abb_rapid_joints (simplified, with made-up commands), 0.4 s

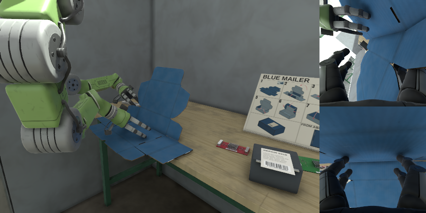R joints -53 -47 55 86 -24 -80 0, 423 -26 829, 79 -8 -61, 10 100 0, 111, tips 19 -63 146, 18 64 147, -18 62 147, -18 -62 147. L joints 17 -1 47 46 119 -136 -88, 507 94 899, -1 -93 -37, 71 26 -66, 109, tips 19 63 147, 18 -62 147, -18 -62 147, -18 63 146. Torso joints 689. Base. Camera -53 -681 1165, 65 70 -28, 74 -68 1
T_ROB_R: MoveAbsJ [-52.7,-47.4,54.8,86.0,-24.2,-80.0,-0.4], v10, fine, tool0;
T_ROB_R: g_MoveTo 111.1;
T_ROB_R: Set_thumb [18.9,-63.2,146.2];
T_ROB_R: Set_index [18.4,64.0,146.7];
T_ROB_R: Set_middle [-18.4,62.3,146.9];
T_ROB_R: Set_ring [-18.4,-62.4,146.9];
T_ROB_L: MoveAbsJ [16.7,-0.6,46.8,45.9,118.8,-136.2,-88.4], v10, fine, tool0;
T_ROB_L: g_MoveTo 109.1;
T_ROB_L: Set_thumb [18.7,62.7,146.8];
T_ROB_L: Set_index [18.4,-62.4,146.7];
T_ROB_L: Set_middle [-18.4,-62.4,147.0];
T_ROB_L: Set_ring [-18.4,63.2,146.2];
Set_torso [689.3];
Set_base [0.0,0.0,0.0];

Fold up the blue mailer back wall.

T_ROB_R: MoveAbsJ [-52.8,-45.9,53.9,83.7,-24.6,-80.5,0.5], v30, fine, tool0;
T_ROB_R: g_MoveTo 96.4;
T_ROB_R: Set_thumb [21.6,-54.7,147.3];
T_ROB_R: Set_index [18.4,55.9,148.7];
T_ROB_R: Set_middle [-18.4,62.6,146.8];
T_ROB_R: Set_ring [-18.4,-62.7,146.8];
T_ROB_L: MoveAbsJ [16.4,3.7,46.1,41.5,115.8,-134.5,-80.7], v50, fine, tool0;
T_ROB_L: g_MoveTo 108.8;
T_ROB_L: Set_thumb [17.7,61.7,146.8];
T_ROB_L: Set_index [18.4,-62.8,146.6];
T_ROB_L: Set_middle [-18.4,-62.8,146.9];
T_ROB_L: Set_ring [-18.4,62.9,147.3];
Set_torso [688.3];
Set_base [-0.1,0.0,0.0];
